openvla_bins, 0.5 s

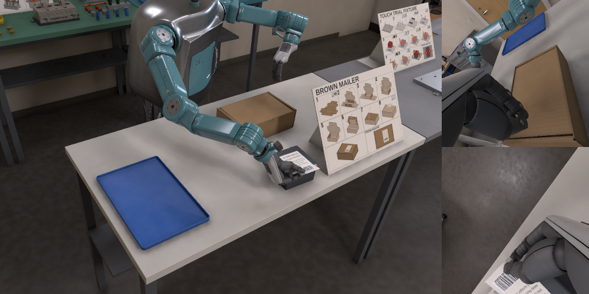R 250 79 1285, 91 1 40, -13 95 27, 0, tips 15 44 123, 17 53 124, 6 46 65. L 218 -269 1602, -9 84 54, 41 -46 79, 0, tips 15 -41 124, 22 -50 125, 4 -49 125. Base. Camera 905, 6 -80 -60

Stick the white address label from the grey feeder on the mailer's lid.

125 73 108 153 117 135 1 127 118 135 126 138 134 128 128 127 128 128 128 128 128 128 0 128 128 128 128 128 128 128 128 128 128 128 128
